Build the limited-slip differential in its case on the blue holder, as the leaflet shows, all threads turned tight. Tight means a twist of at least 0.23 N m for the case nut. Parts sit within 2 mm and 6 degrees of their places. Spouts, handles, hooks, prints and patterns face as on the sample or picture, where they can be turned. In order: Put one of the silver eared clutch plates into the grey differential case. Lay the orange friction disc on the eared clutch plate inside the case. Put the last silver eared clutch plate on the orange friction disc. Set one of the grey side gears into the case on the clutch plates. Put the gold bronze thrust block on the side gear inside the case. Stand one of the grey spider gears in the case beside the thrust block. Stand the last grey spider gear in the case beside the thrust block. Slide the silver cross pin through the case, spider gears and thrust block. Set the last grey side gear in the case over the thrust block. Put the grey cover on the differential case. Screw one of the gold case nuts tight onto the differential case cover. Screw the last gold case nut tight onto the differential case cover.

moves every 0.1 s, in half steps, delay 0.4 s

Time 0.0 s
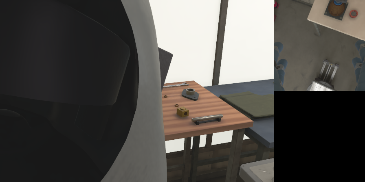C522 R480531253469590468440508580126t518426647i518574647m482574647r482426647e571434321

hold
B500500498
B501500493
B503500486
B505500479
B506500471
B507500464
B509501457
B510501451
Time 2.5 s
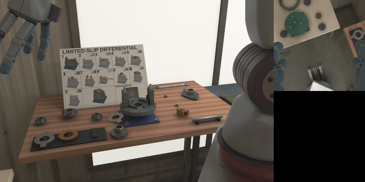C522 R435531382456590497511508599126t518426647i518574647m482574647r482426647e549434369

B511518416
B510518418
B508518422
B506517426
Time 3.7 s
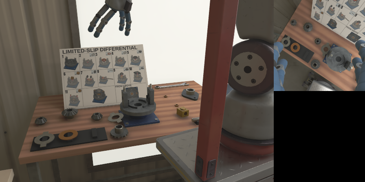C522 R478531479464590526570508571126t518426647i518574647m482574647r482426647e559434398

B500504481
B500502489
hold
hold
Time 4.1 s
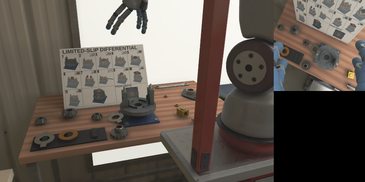C522 R493531490467589530578508562126t518426647i518574647m482574647r482426647e563434401

hold
hold
hold
R486512491t500501500
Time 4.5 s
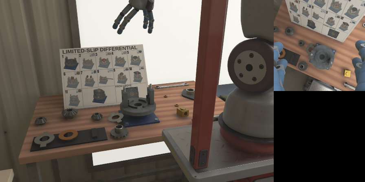C522 R498531493468589531580508559126t518426647i518574647m482574647r482426647e565434402

R468528478500498500500t500504500i500496500m500496500r500504500
R445546463499492496500t500507500i500493500m500493500r500507500
R433556452497484493500t500510500i500490500m500490500r500510500
R424564448496474491500t500510500i500490500m500490500r500510500
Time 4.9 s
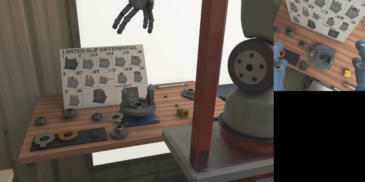C522 R497531493468589531580508559126t518426647i518574647m482574647r482426647e565434402

R426564448494468488500t500508500i500489500m500489500r500511500
R425562450495464487500t500506500i500489500m500489500r500511500
R425560450495464487500t500505500i500489500m500489500r500511500
R425560450495462487500t500506500i500489500m500489500r500511500
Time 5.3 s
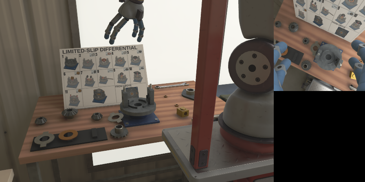C522 R486540485469591528576506565113t518435647i518565647m482565647r482435647e560435404

R425562450495462487500t500507500i500489500m500489500r500511500
R425562450497462487500t500507500i500496500m500496500r500504500
R427562451497462487500t500508500i500496500m500496500r500504500
R427560451497462485500t500508500i500497500m500497500r500503500
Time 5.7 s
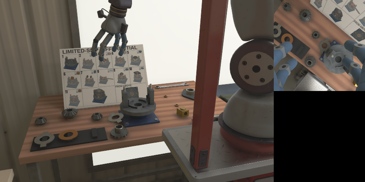C522 R471553475472594518558502581091t518444647i518552647m482552647r482448647e549439411

R425560450497464485500t500499500i500494500m500494500r500506500
R425560450497464485500t500497500i500499500m500499500r500501500
R427560451497462487500t500500499
R425562450497462487500t500504500i500501500m500501500r500499500
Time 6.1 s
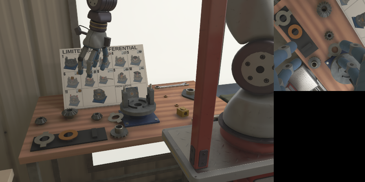C522 R457566464479597509535499594075t518453647i518544647m482544647r482456647e534445416

R426562448497462487500t500505500
R424562448497464487500t500503500i500495499m500495499r500505499
R424562448499466487500t500507499i500488498m500488498r500512498
R424564448500474490500t500501500i500499500m500499500r500501500
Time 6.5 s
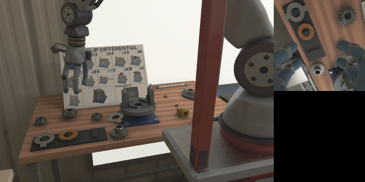C522 R442578454488599502509499600072t518454647i518542647m482542647r482458647e518455418

R429560451499482494500i500505500m500505500r500495500
R443546462498490498500i500507501m500507501
R461532473r500496500
R481516485500498500500
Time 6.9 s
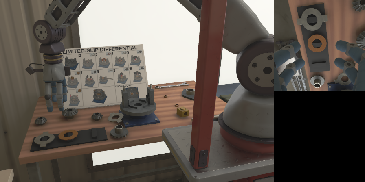C522 R427591443497600499484500599059t518460646i518535646m482535646r482465646e501469417

R493506494
hold
hold
R498516502
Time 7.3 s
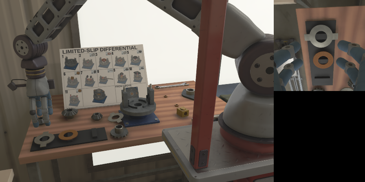C522 R417599436500600498478501598067t518458647i518541647m482541647r482458646e491480414

R495534503500500498500
R493554505503500497500
R491562504503498497500
R491560504
R493552503
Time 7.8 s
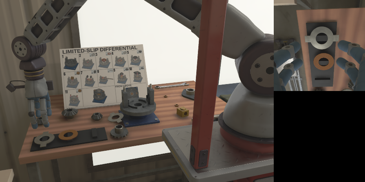C522 R416600436500600499477501597067t518458647i518542647m482542647r482458646e490482413

R496538501500500500500
R500530500
R500516500
R500506500
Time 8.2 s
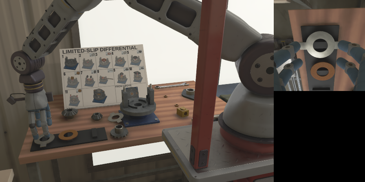C522 R415612437502600500477501597067t518458647i518542647m482542647r482458646e485491415

hold
hold
Rt500504500i500497500m500497500r500504500
Rt500507500i500493500m500493500r500507500
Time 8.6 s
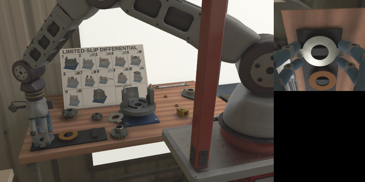C522 R414618437502600500477501597067t518458647i518542647m482542647r482458646e483495415

Rt500510500i500490500m500490500r500510500
Rt500511500i500488500m500488500r500511500
Rt500511500i500488500m500488500r500512500
Rt500503499i500496499m500496499r500503499
Rt500504499i500491498m500491498r500510498
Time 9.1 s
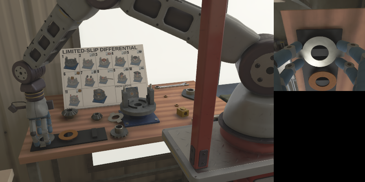C522 R414618437502600500477501597058t518463647i518538647m482538647r482462646e483495415

Rt500509497i500485496m500484496r500516496
R502494500t500510497i500483495m500482495r500518495
R502478500
R514460509
R538448521
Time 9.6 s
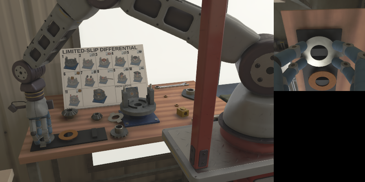C522 R414618437502600500477501597044t518471647i518531647m482532647r482467647e483495415

R564446533
R579446541
R586450546
R591454549
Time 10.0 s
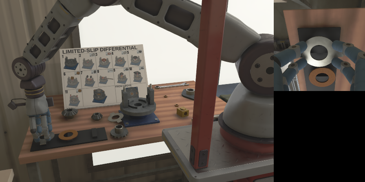C522 R415614437502600500476501597044t519471646i518531647m482532647r482467647e484492415

R591456549
R593458550
R592458548500500500500
R594458548
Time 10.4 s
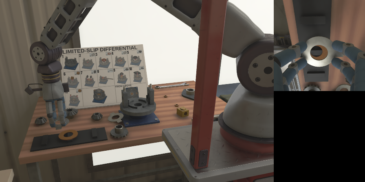C522 R430604445502600500477501597044t519471646i518531647m482532647r482467647e494478419

R591458549
R593460550
R593460550500500500500
R594458548
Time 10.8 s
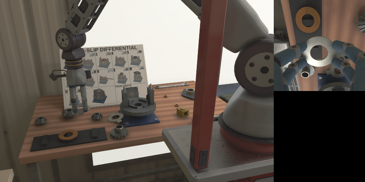C522 R448595455501600500477501597044t519471646i518531647m482532647r482467647e507466423

R591460549
R593462550
R595470550
R597482551500500500500
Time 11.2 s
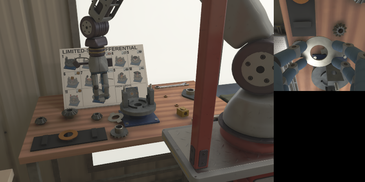C522 R467587465501600500476501597044t519471646i518531647m482532647r482467647e521457426

R586510546
R569548538
R544578524
R520594511
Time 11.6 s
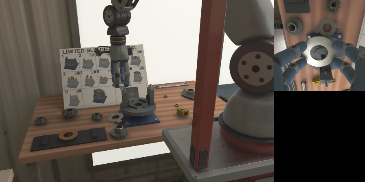C522 R486579475500600500476501597044t519471646i518531647m482532647r482467647e534450427

R504586501
R500568500
R500540500
hold
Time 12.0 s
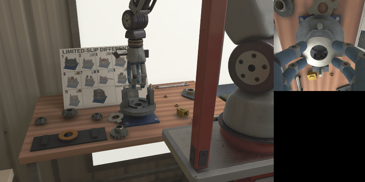C522 R500587483500600499477501597044t519471646i518531647m482532647r482467647e538452435

R498502500
hold
hold
R500508500
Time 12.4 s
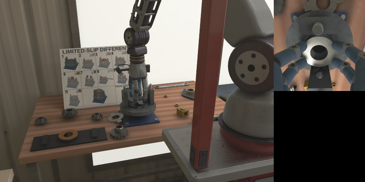C522 R501601483500600499477501597044t519471646i518531647m482532647r482467647e533459442

R498514502
R498516502
R500512500
hold
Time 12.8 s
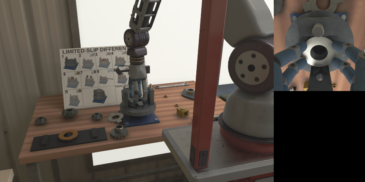C522 R501602483500600500477500597044t519471646i518531647m482532647r482467647e532459442

R500502500
hold
hold
Rt500509497i500486496m500485496r500517496
